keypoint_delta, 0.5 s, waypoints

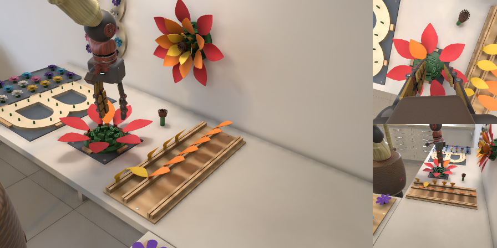R -192 540 963, 5 99 15, 95 0 -30, 53. Base. Camera 647, 3 51 86, 100 -6 0

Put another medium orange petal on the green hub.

R571487414543500522456504429 B500500500
